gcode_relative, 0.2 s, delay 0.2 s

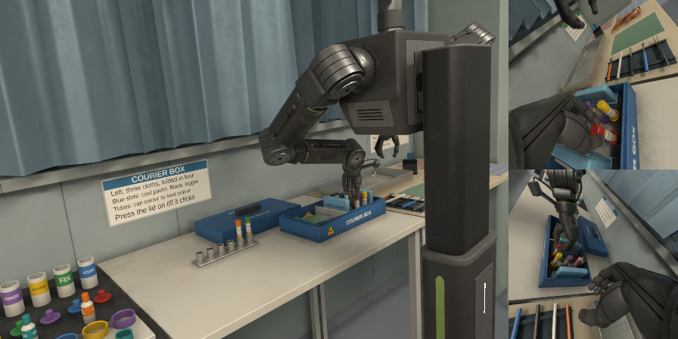R 301 -398 205, 0 1 -100, 70 72 0, 32, tips 13 17 105, 18 62 105, 4 62 105, -11 62 102, -23 63 92. L 308 -188 93, -1 -1 -100, -62 78 0, 13, tips 12 -25 104, 17 -51 105, 3 -50 106, -11 -45 102, -23 -46 92. Base. Camera -464 921 473, 76 -63 -19, -65 -75 -10

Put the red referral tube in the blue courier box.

T1 G91 G1 X0.0 Y0.0 Z0.0 A0.0 B0.0 C0.0 S32.3
T2 G91 G1 X0.0 Y0.0 Z0.0 A0.0 B0.0 C0.0 S20.5
T2 M100 (thumb) -0.1 3.7 0.1
T2 M100 (index) 0.1 -4.4 0.0
T2 M100 (middle) -0.1 -3.9 0.1
T2 M100 (ring) 0.0 -3.7 0.0
T2 M100 (little) 0.1 -3.7 0.0
